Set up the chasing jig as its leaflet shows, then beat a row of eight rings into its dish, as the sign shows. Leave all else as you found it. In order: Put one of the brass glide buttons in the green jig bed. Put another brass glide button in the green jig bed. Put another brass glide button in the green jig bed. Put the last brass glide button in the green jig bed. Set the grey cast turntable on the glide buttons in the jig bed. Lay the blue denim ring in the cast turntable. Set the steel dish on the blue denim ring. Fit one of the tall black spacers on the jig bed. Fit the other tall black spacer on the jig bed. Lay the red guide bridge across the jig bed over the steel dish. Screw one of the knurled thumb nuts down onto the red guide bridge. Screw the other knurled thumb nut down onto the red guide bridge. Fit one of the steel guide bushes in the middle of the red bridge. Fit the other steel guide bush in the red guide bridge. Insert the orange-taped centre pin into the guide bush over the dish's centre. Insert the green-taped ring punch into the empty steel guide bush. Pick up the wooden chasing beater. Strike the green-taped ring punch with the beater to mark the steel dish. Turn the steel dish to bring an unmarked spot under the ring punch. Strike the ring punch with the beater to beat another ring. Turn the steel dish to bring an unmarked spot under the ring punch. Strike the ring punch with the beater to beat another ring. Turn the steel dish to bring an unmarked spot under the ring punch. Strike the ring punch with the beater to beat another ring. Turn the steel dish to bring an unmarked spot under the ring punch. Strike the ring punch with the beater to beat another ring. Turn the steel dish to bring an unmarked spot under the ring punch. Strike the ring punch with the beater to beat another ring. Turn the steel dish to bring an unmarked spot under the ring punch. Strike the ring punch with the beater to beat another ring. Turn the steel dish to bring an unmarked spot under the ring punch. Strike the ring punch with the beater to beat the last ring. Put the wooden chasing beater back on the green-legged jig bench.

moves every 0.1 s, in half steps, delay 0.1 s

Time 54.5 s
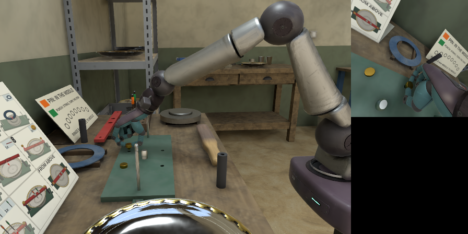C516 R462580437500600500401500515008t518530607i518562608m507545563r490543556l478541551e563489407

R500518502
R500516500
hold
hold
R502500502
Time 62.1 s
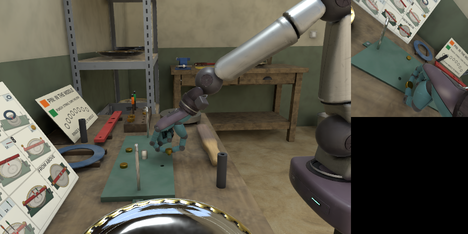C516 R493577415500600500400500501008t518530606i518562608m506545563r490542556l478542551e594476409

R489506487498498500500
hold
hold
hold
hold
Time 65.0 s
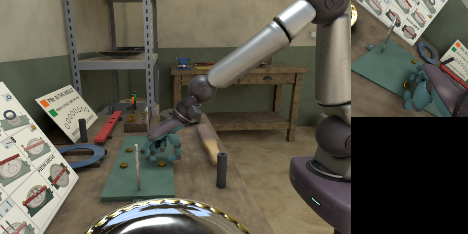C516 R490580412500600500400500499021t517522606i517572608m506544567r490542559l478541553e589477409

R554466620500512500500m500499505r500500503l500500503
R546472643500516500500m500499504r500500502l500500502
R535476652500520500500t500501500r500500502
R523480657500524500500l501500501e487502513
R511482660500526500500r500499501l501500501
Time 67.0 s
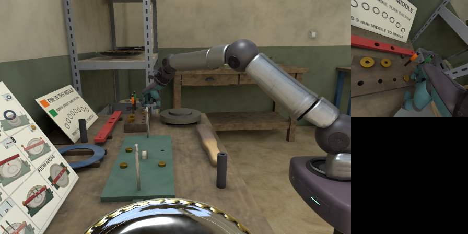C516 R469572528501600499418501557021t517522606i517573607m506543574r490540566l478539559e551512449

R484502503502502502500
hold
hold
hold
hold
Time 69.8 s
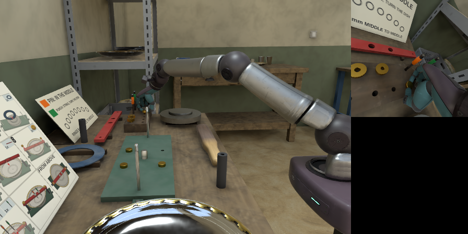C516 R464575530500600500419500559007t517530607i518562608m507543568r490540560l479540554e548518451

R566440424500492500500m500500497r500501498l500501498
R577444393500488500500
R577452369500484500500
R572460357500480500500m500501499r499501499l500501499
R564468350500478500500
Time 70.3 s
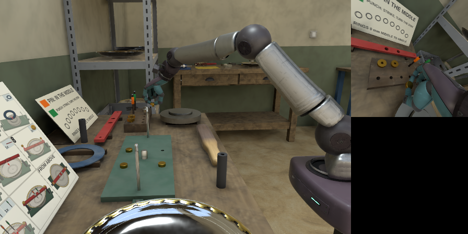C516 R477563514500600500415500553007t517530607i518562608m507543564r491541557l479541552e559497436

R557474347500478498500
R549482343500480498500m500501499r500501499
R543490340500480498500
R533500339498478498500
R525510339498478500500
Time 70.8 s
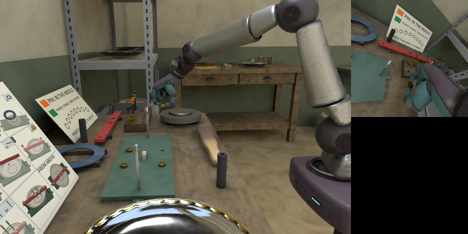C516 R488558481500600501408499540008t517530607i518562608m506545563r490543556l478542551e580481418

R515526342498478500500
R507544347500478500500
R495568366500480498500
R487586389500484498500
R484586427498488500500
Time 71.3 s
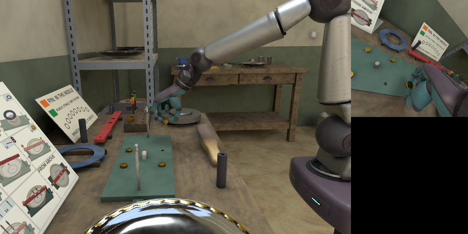C516 R491565448500600500403500524008t517530607i518562608m506545563r490543556l478542551e592476411

R489570461498492500500
R495542486
hold
R502504500
hold
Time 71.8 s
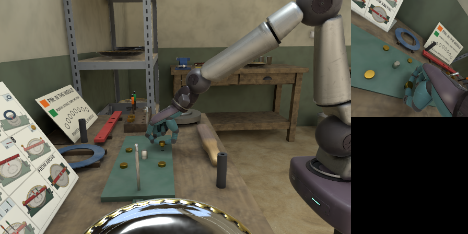C516 R489579438500600500402500519008t517530607i518562608m506545563r490543556l478542551e585478411

hold
hold
hold
R500498504
hold
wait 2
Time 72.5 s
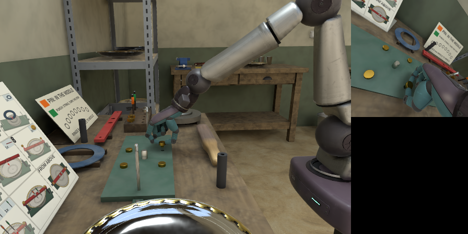C516 R489579438500600500402500519008t517530607i518562608m506545563r490543556l478542551e585478411

R502506502
R502514502
R502520502
R502520502
R502520500
R502516500
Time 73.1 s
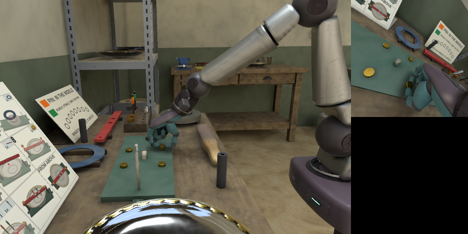C516 R489582438500600500402500519008t517530607i518562608m506545563r490543556l478542551e584479412

R500510500
R502504502
hold
hold
R502500500
hold
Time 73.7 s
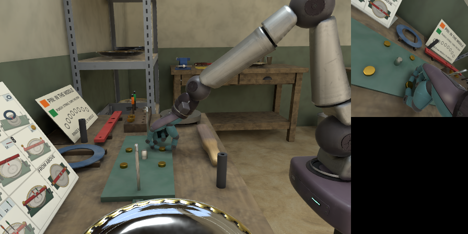C516 R489584438500600500402500519008t517530607i518562608m506545563r490543556l478542551e582479412

hold
hold
R502502500
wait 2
R502500500t501506497i502492496
Rt500502499i500497499
Rt500499500i500501500
R502494500t499496501i499503500
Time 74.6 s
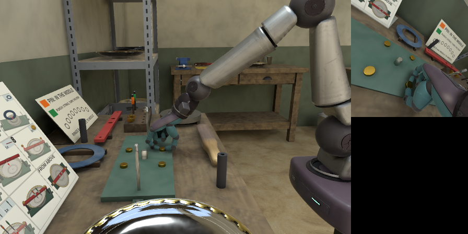C516 R489584438500600500402500519009t518530607i518562608m506545563r490543556l478542551e582479412

R502474500t499494501i499505500
R502448500t499492499i499511500m500499505r500500503l500500503e524492480
R502430502t499494499i499509500m500498507r500499504l500499503
R502430502i500505500m500498507r500498507l501498506
R502452502t500499500m500500506r500499504l500499503
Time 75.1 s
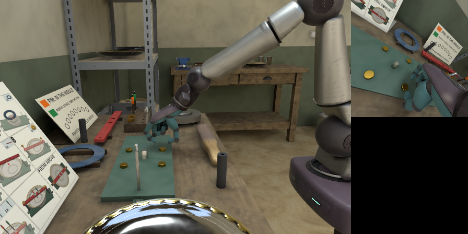C516 R489576438500600500402500519022t516521606i517573608m506543568r490542559l478541554e586478410

Rm500500505r500501503l500500503
R500492500r500500502l500500502
hold
Rr500500502
Rr500500502l500500501
Rt500500501i499501502m500500501
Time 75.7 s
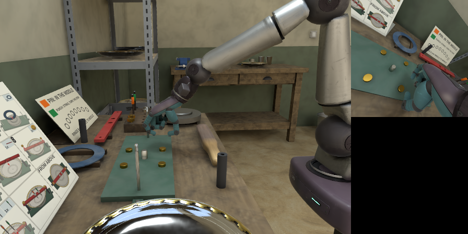C516 R489571438500600500402500519023t516521606i517574608m506543574r490541565l478540558e589477409

Rt501495508i499507510m499501511r500498505l500499501
Rt503484516i501519516m498511532r499501525l502496513
Rt501474515i502524513m498539546r497525550l500508538
Rt498474508i504519506m498559537r497559549l495541547
Rt497483501i504509501m500550517r499559527l491562529
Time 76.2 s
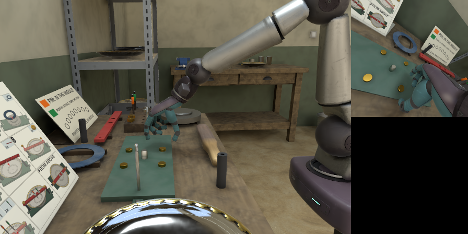C516 R488571438500600500402500519067t518500624i517597625m504566618r488552608l479540588e589477409

Ri503506499m500523502r500540504l494553505
Rt499498499m500509499r500517498l498527494
Rl500510495
R508494503498502500500l500504498
R517484507496506500500
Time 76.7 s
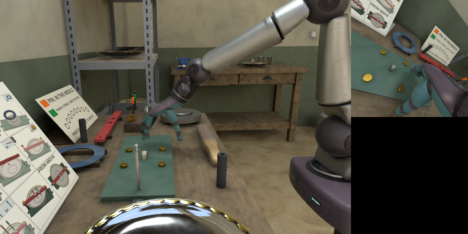C516 R489571438500600500402500519096t515488623i521606624m504606625r487607622l472602604e589477409

R530476518492512501500
R543470531486518501500
R552470548480528502500
R560470563474538502500
R564474573468548503500
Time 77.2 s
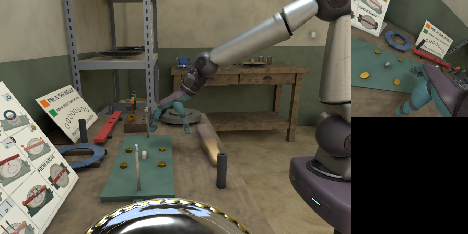C516 R496566444499600491405502531096t515488623i521606624m504606625r487607622l472604602e595476410

R565476581460556503500
R563478585454564504500
R562482589450570504500
R560484589450572502500
R558486591450574502500
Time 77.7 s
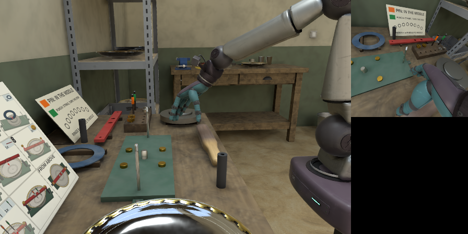C516 R509561460485592463428516567096t515488623i521606624m504606625r487607622l472604602e601475412

R556488592450572502500
R552490592450570504500
R550492592452568504500
R548494592454566504500
R548494592456564504500
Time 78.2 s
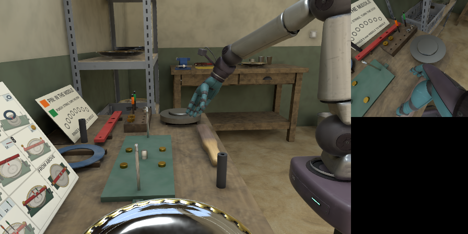C516 R519558480458573446469544584096t515488623i521606624m504606625r487607622l472604602e596475415

R546496590454564504500
R544498593454566504500
R540500591452570504500
R538502591450572502500
R536502591448574502500e442530555
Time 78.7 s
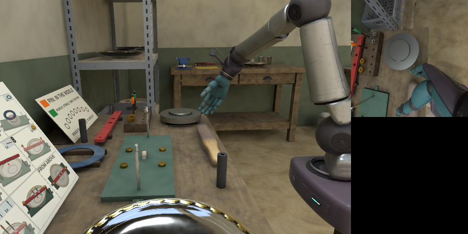C516 R527557500430553452507571570096t515488623i521606624m504606625r487607622l472604602e586479423

R532506592448572504500
R526508592450570504500
R520512591454566504500
R516516589460558503500
R509522580468548503500
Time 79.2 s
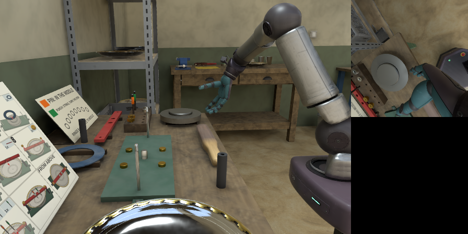C516 R532558521410538478532591528096t515488623i521606624m504606625r487607622l472604602e575486436

R502528568474538502500
R498528548480530502500
R497526530486522501500
R497518514492514501500
hold
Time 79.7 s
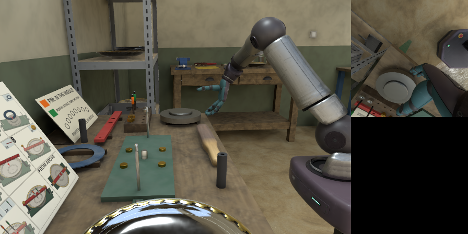C516 R532564534406535495535594503096t515488623i521606624m504606625r487607622l472604602e570494447

hold
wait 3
R502498496
hold
hold
hold
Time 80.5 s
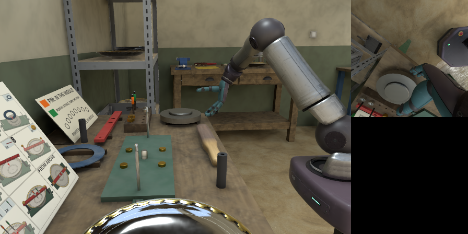C516 R531565534406535496534594502096t515488623i521606624m504606625r487607622l472604602e569494448

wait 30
R492512497498500502500
R482526498498500504500
R468532497499500506500
R458524498501500508500
R450512496501500512500e484514503
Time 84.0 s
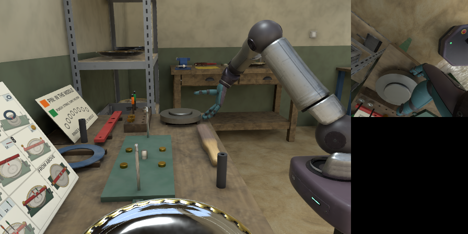C516 R528569534405532496532595501096t515488623i521606624m504606625r487607622l472604602e568496449

R448504496499500516500
R451494496500500524500i500498501
R451488494499500532500
R459480493499500540500i500495502
R467472495498500542500
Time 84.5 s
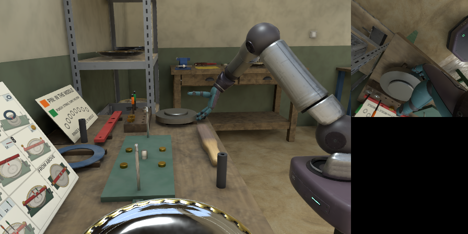C516 R518569534402519496519598501096t515488623i521610622m504607625r487609621l472604602e567498450

R468472497499500538500i500492503r501497500
R455480496499500530500
R445490495500500522500i499492503r500499500
R437496493499498516500i499491503r500501500
R439498493501498512500i499491503
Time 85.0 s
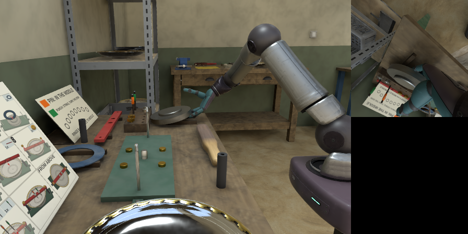C516 R510565533400496497496600500096t515488623i521608623m504607625r488606621l472604602e569498453

R445500495i499492502
R463498495501500506500i500494502
R478494496i500496501
hold
Ri500497501
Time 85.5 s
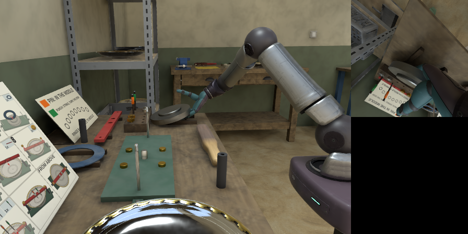C516 R502566533400492496492600500096t515488623i521603625m504606625r488607621l472606601e567500455

Rl501497502
Ri500498501
Rt503517502i500501500m500489501r499492501l499501500
Rt504527503m500486501r499486503
Rt503528503m500501500r497486502
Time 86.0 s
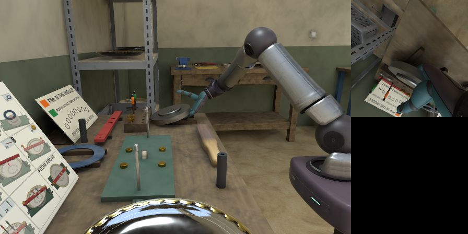C516 R502566533400492496492600500092t517497624i521605624m504603626r487603622l472606601e567500455

Rt503530499i500501500r500502499
Rt504533493i501500500m500498500r501498499l501497502
Rt504532490i501499500m500486501r501489501l501492505
Rt504530487i501486504
Rt503523487i503486503m498490502r500489502l500494503
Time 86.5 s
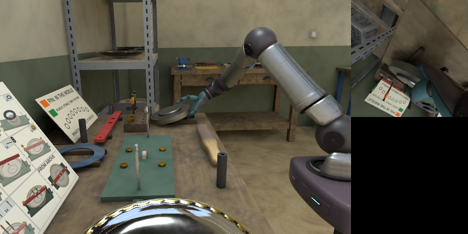C516 R502566533400492496492600500041t523547619i522604625m504602626r487601622l472602603e567500455

Rt503521487i504486503m496491502
Rt502523483i505486503m495491502l500498501
Rt501521484m495489502r500490501l500497502
Ri502484504l501495502
hold
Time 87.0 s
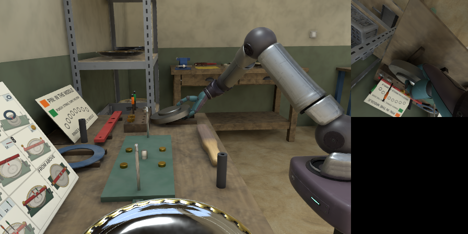C516 R502566533400492496492600501034t524553616i526603625m499602627r487599622l472599605e567500454

Rt501521483i500484503m500489501
Rt497508496i497497501m504502499r501501500l499505498
R498488496497500508500t492494504i496494502m505501499r501501500
R502486498497500514500t494504499i496486503m504496499r501497500e503504508
R508484497496500524500t497509495i497481504m502491500l501497501e507504515
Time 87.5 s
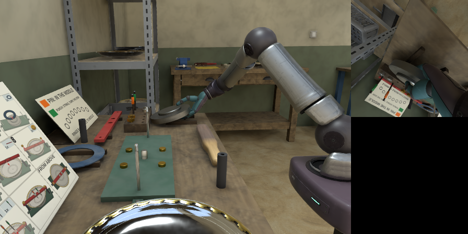C516 R502566533401491496491600500038t520550618i523603625m502604626r487601622l472600605e567500455

R514480499497500532500t500512493l501498501e514504521
R524466498497500540500t500510494i498481503r500493501l500501500e524500524
R536448497498500544500l500501499
R553428486497500540500t501511494i498480504r501492502l500498501
R566410470499500532500t501505498i499482504l500501500
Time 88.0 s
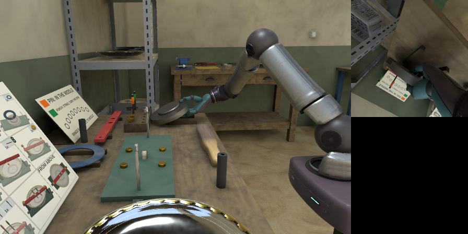C516 R506561532405468496468595499037t517553617i522604625m503606625r487604620l473597606e571501459

R567416438500496524500t501506497m501489501
R560440405499494514500i498481504r500492502
R540470378499492508500t501507496
R521482366499490506500t502508495e526452430
R504486361499490506500i498482503
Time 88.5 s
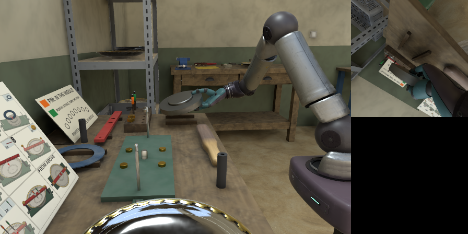C516 R519550516409460494460592498036t516553617i522602625m504606625r488605620l473598606e580490450

R496488360499490506500
R492488360499492506500
R492488360499492506500
R492490360499492506500
R492490360498492504500
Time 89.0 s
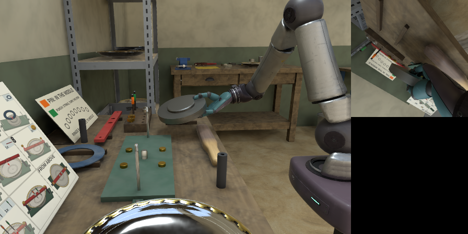C516 R518549486409460488460592496036t516553617i522601626m504606625r488605620l473598606e588480433

R490490360498490504500
R484488363498490504500
R471488366497490506500
R455490373497492506500
R434490383496492504500
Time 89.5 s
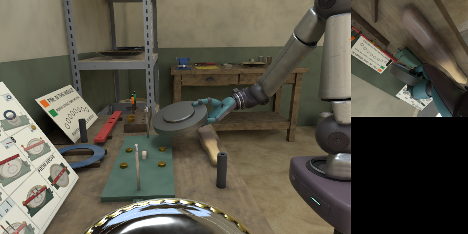C516 R515549456410461482461592494036t516552617i522601626m504605625r488605620l473598606e601475418

R417490397498492504500t502509496
R402490408498492504500
R395494419496492504500
R408512433496494504500t502509495
R428530450497494506500
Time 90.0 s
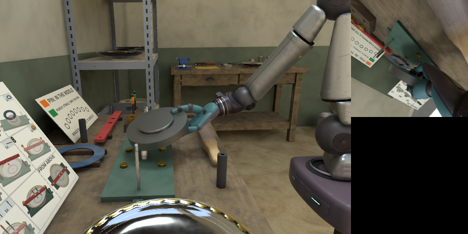C516 R496550435410462477463593492036t516552618i522601626m504605625r488605620l473598606e601475415

R455540472
R477538488497498506500r500492502
R492520499
hold
Rr500492502
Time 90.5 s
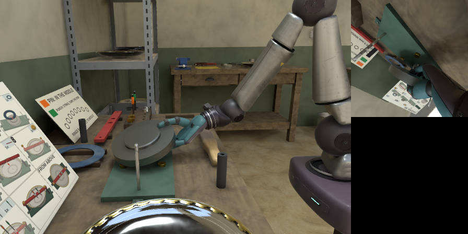C516 R488558430411462475463593491035t515553617i522601626m504605625r488605620l473598606e587478418

hold
R500492500495500506500
R500492500495500508500
hold
R500490500495500508500
R500490500495500508500
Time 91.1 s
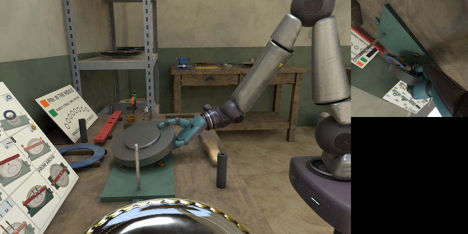C516 R488558430411461476462592490035t515553617i522600626m504605625r488605620l473598606e586478419

hold
hold
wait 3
R500488500
hold
R502488502495500508500
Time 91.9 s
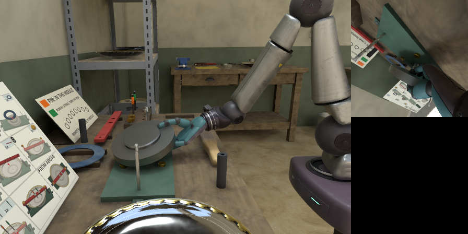C516 R488558430411460476462592490035t515553617i522601626m504605625r488605620l473598606e586478419

hold
R500490500
R500490500497500506500
hold
R500492500498500504500
R498498502498500498500
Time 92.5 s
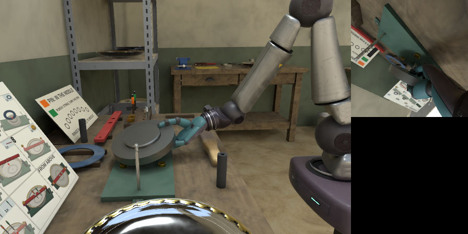C516 R488558430412460476461591489035t515553617i522600626m504605625r488605620l473598606e586478419

R496502504499500492500
R497506506501500488500
R497506506503500486500
R499510506503500486500
R499508506501500488500
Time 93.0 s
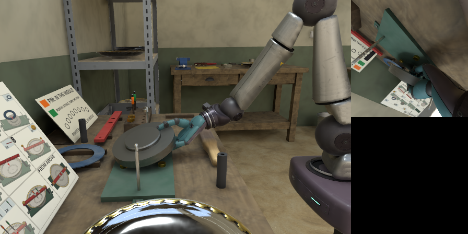C516 R487560431408468475469595491033t516553617i521599626m504603625r487604621l473598606e588478418

Rr501496501
R500498502500500498500t500504498i500488502m500496500r500498500
R502498502t499499501i500491502m500499501
R502496500502500500500t498494503i501495501m500501500r500501500
Rt498489505i501498501m500502500
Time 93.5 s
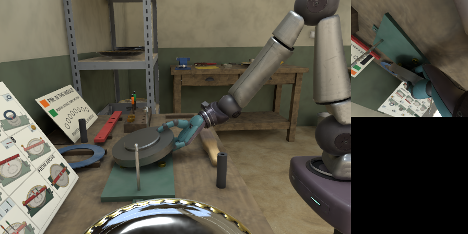C516 R487562432407474475475597492031t517554617i521599626m504601626r487600622l473598606e588477418

R502494500502500500500t499487505i500499500r500499500
R502498500502500498500r500499500
hold
Ri500494502
hold
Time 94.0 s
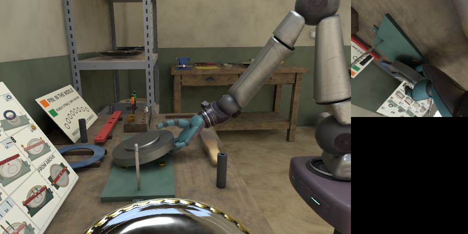C516 R487563432406476475477597493050t515540622i521604624m504605625r488602621l473598606e589477418

R502496502
R502498500
hold
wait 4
R502498502
Rt499490503i500495502m500498500r500499501l499502499
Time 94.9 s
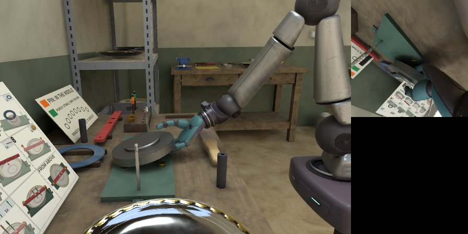C516 R487563431406476475477597494051t516540623i521606624m504606625r487603621l473598606e589477418

Rt499468504i500498501m500499500r500502500l499505498
R506498501t500454501i501500500m500501500r500502500l499506497
R518496498500498500500t500460497r500502500l500505497
R530492497502496496500m500499500r500502500
R534492499505492484500
